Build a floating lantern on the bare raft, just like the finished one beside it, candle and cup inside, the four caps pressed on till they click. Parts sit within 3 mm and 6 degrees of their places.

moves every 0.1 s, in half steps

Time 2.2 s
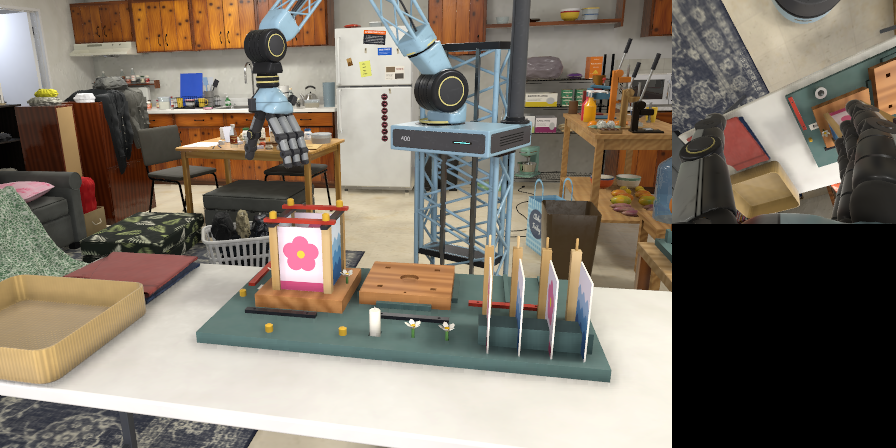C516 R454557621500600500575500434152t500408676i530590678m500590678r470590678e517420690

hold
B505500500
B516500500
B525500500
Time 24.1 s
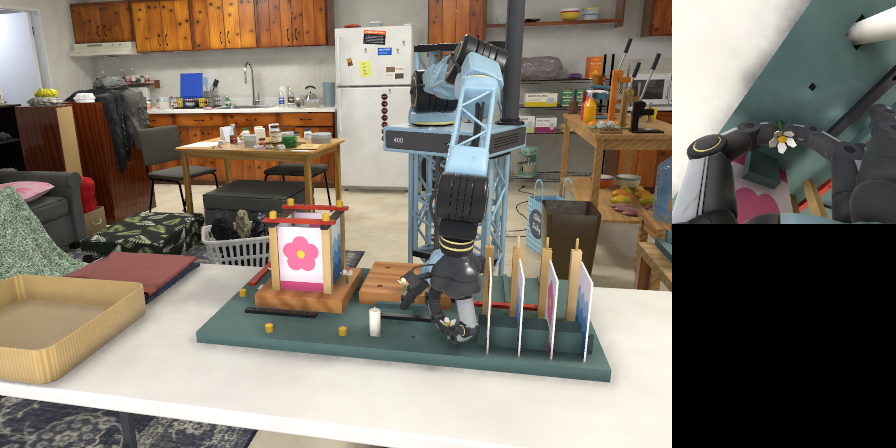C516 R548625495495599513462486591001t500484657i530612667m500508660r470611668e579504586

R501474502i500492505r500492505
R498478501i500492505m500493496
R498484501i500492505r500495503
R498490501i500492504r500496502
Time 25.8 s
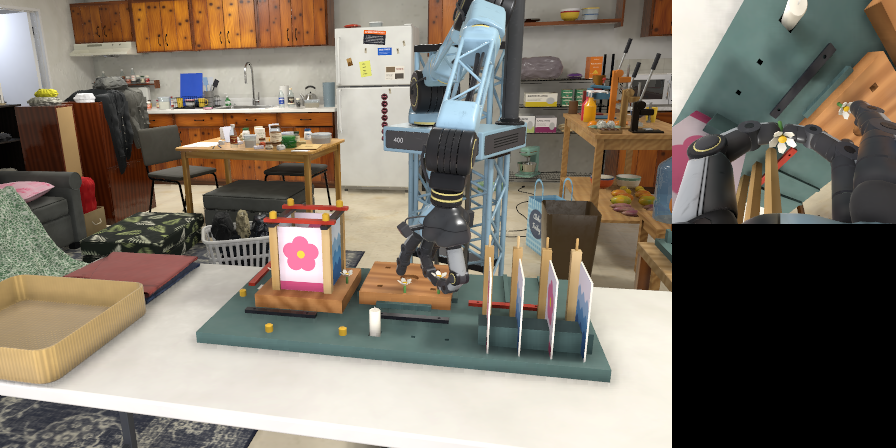C516 R547608516495599512460488591001t500484657i530595676m500508659r470595676e584472596

R493484596502496499500
R493486596
R493490596503498500500
R491494597503498500500
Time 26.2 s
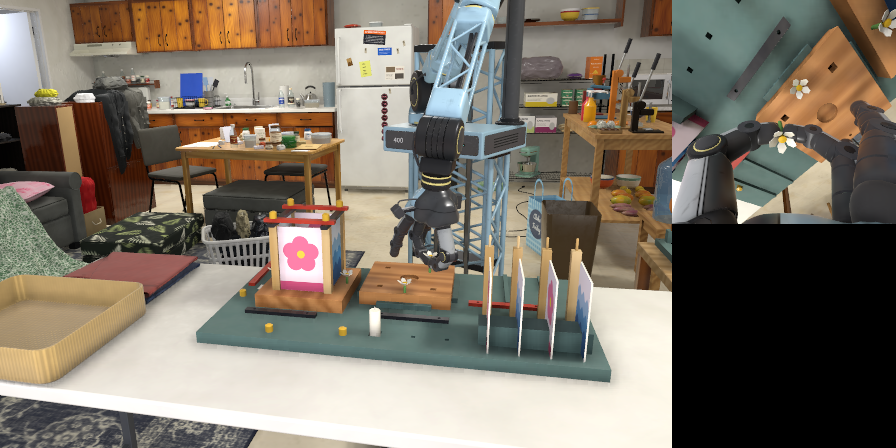C516 R546606537496599511458488590001t500484657i530595676m500508659r470595676e585457604

R491498597503498500500
R491500597502498499500
R493504596502496499500
R492506595
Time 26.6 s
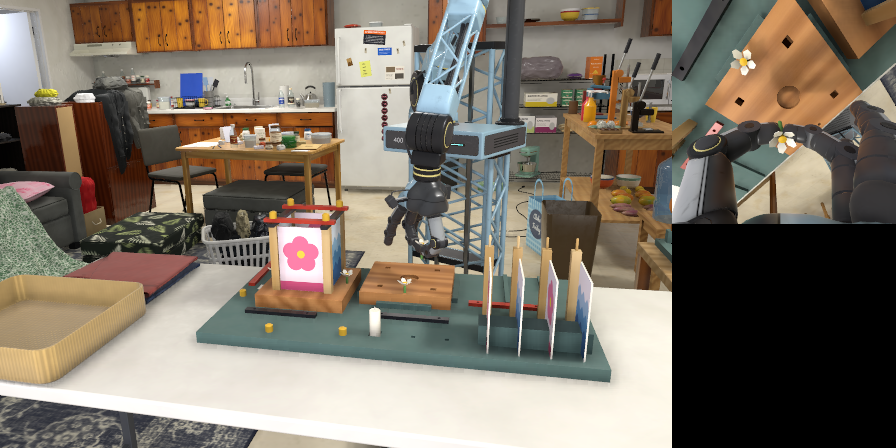C516 R544606559496599511456488589001t500484657i530595676m500508659r470595676e584446612

R493510589
R494514581502498499500
R496518562
R496520545
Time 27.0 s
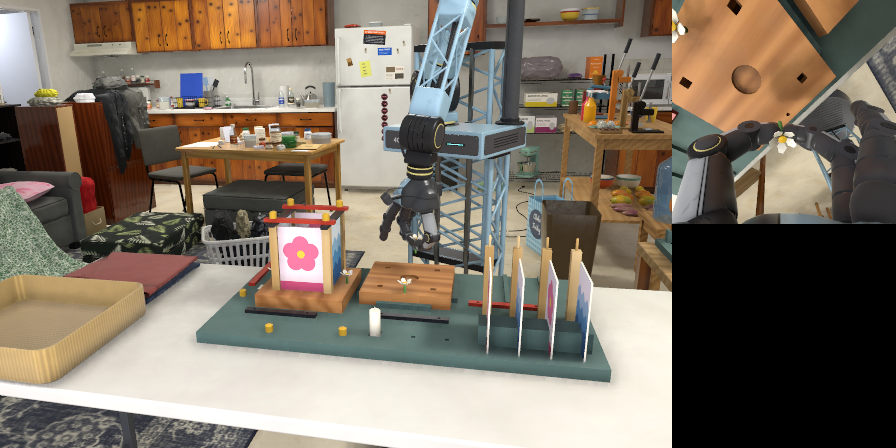C516 R543609576496599511454488588001t500484657i530595676m500508659r470595676e581441616

R497522527
R499524513
R501522504
R500516500500498500500
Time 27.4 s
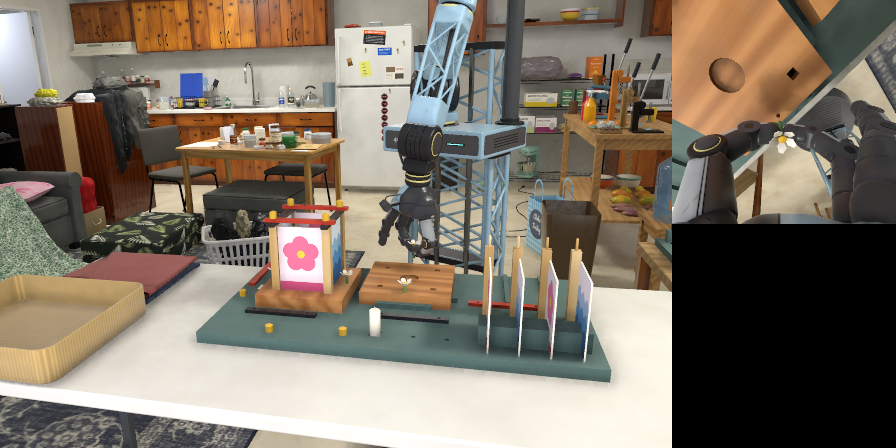C516 R543614580496599512454488588001t500484657i530595676m500508659r470595676e579443614

R499508498
hold
hold
hold
R498508501502500499500
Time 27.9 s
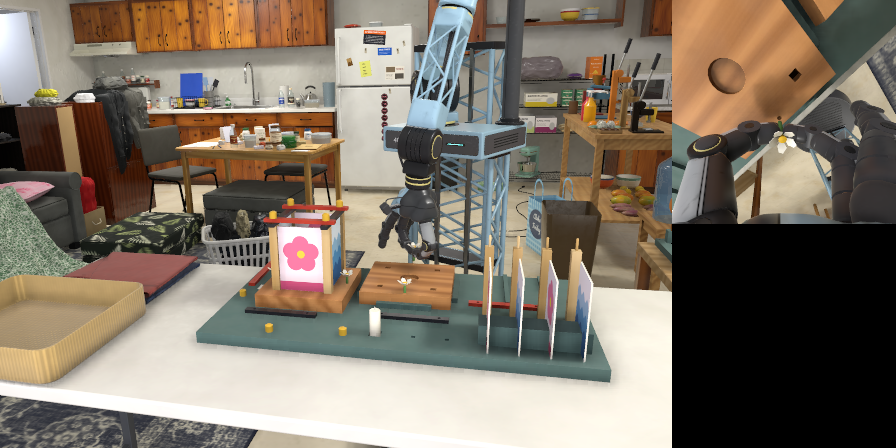C516 R543615580496599512454488588001t500484657i530595676m500508659r470595676e579444613

R498516501500498497500
R500518500500498497500
R501514502
R501508502
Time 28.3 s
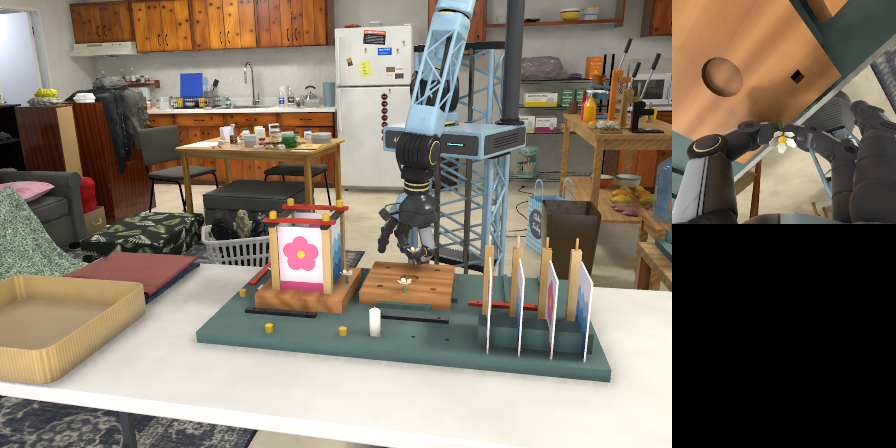C516 R543618580498599512453488587001t500484657i530595676m500508659r470595676e577446611

R500504500
hold
hold
R500504500
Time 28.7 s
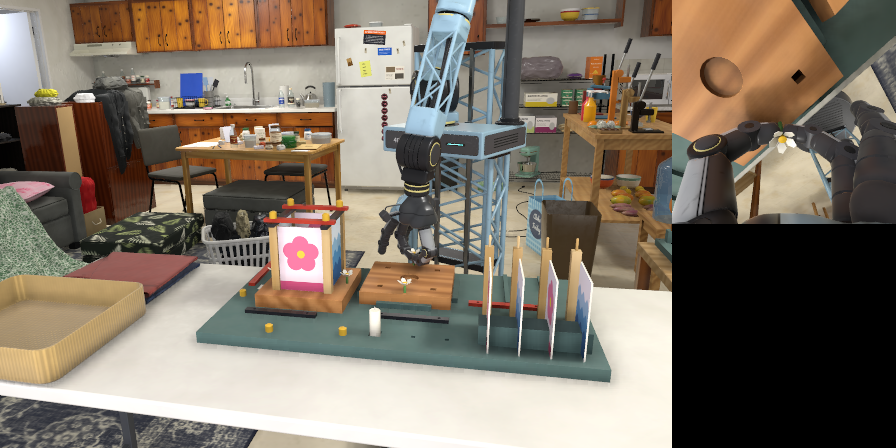C516 R543619580498599512453488587001t500484657i530595676m500508659r470595676e577447611

R498506501
R498506501
R500504500t500503499m500494497
Rt500501500m500498499
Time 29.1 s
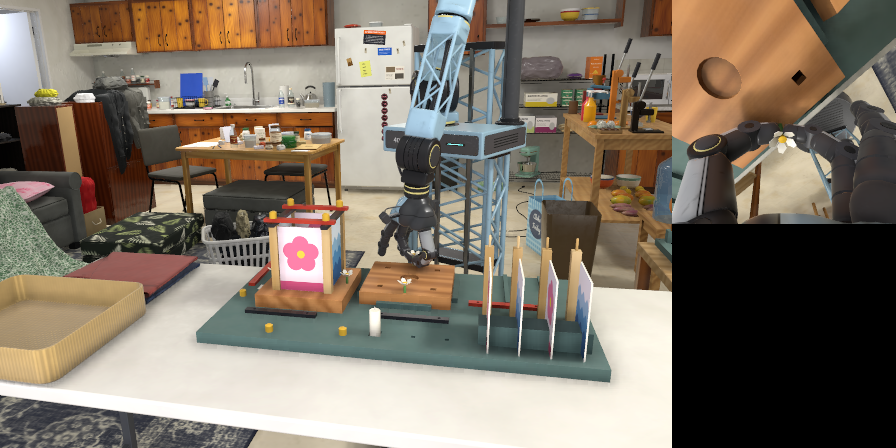C516 R543620580498599512453488587001t500484657i530595676m500508659r470595676e576448610

Rt500499500m500501500
hold
Rt500499500m500501500
Rt500499500
Rt500497499m500503499
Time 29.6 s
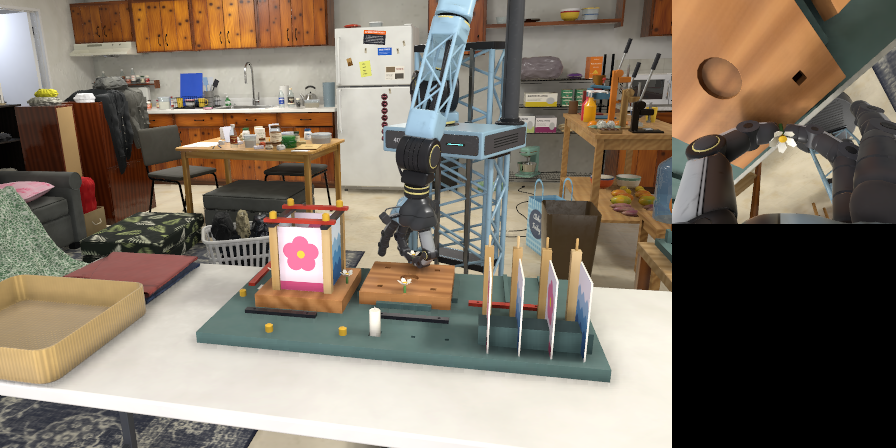C516 R543620580498599512453488587005t500482658i530595676m500510660r470595676e576448610

Rt500492500i500510495m500509499r500510495
Rt500489501i500519489m500513500r500519489
Rt500488502i500520488m500514501r500520488
Rt500489501i500518488m500513501r500518488
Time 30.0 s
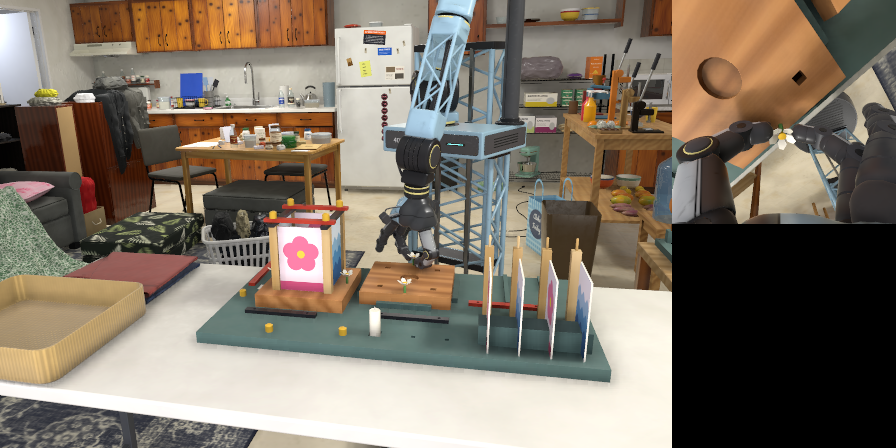C516 R543620580498599512453488587026t500473658i530611667m500522660r470611667e576448610

Rt500491501i500511492m500509500r500511492
Ri500508494r500508493
Rt500496501i500505496r500505496
Rt500497501
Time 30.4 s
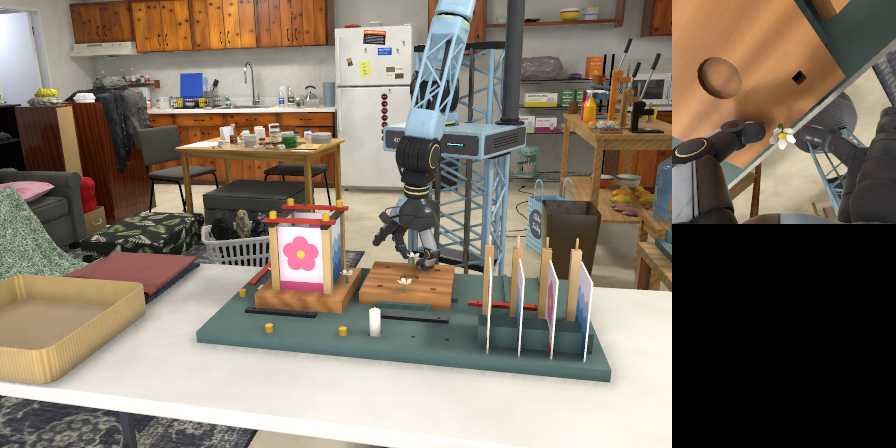C516 R543620580498599512453488587042t500465658i530624658m500530660r470623658e576448610

Rt500498500
hold
hold
Rt500499500
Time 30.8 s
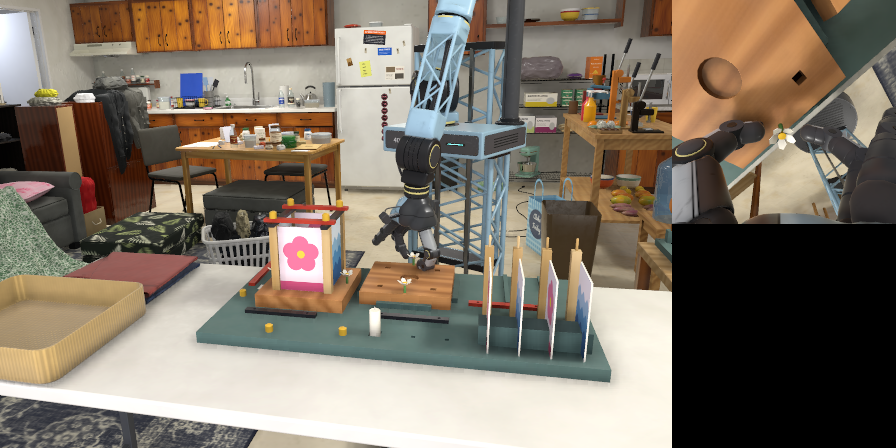C516 R543620580498599512453488587043t500464658i530625657m500531660r470625657e576448610

hold
hold
Rt500500499
R500494500
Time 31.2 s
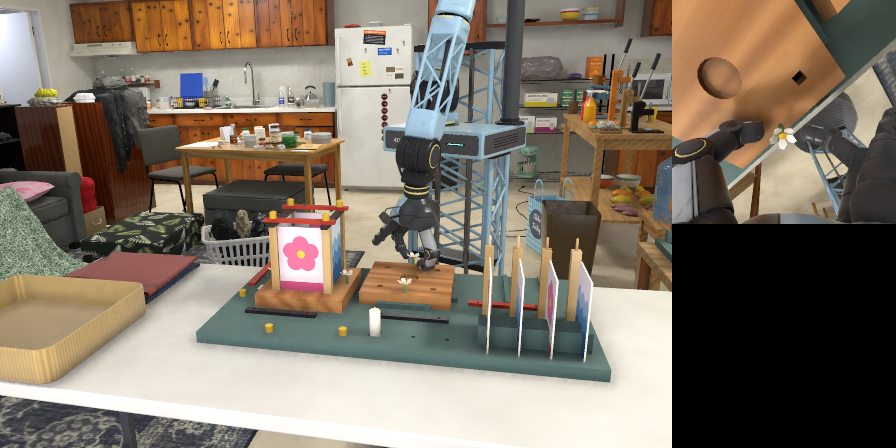C516 R543620580498599512453488587043t500464658i530625657m500531660r470625657e576448610

R500484500t500501500
R500468503t500502500
R500452503t500503500
R500448500
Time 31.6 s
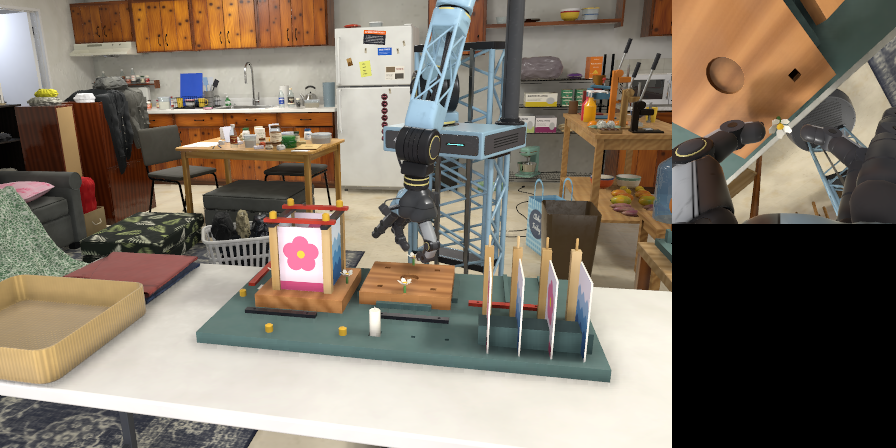C516 R543614580498599512453488587042t500465657i530625657m500531660r470625657e578443614

R502458499
R500472500
R499482498
R500492500
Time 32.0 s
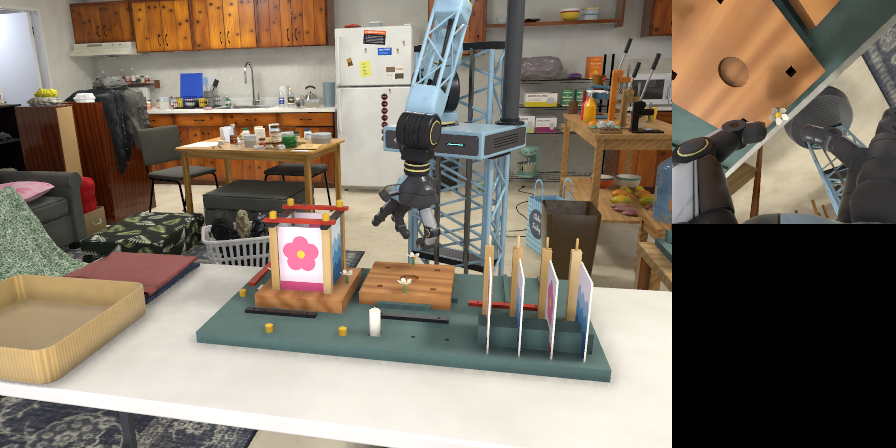C516 R543607580498599512453488587041t500467657i530625657m500531660r470625657e579438618

R500498500
hold
hold
Rt500500501m500501501
Rt500493508m500507507
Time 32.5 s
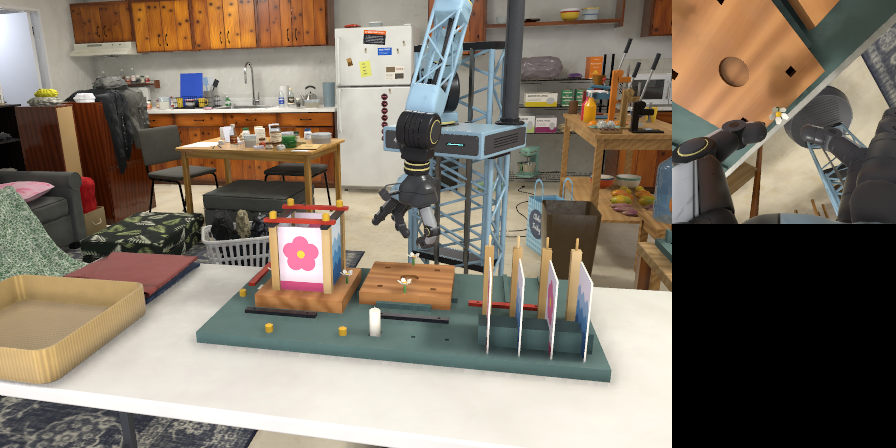C516 R543607580498599512453488587041t500467658i530625657m500531660r470625657e580438618

Rt500475519m500526517
Rt500458519m500546518
Rt500453511m500549510
hold
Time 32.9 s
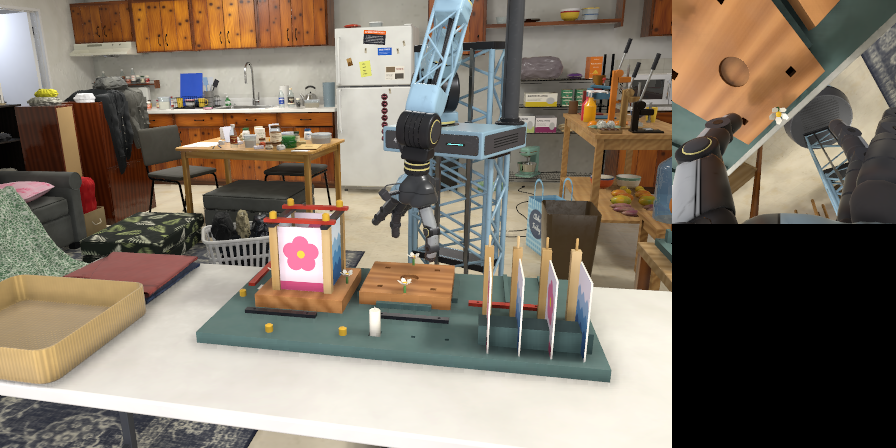C516 R543607580498599512453488587136t500422679i530625657m500582680r470625657e580438618

Rt500482499m500515498
Rt500489498m500505499
hold
Rt500499499m500498500
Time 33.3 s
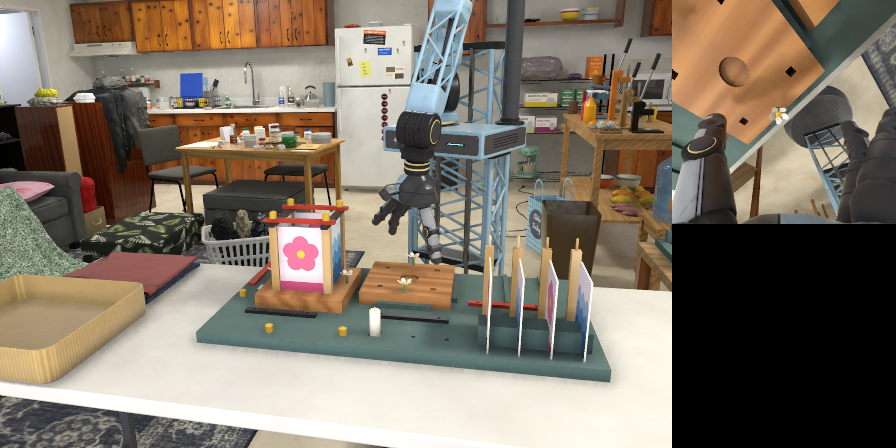C516 R543607580498599512453488587152t500408676i530625657m500591678r470625657e580438618

R497498502t500505499m500494500
R493496507t500509499m500491500
R483494514500498500500t500509499m500490500
R474494521497496500500t500510500m500490500
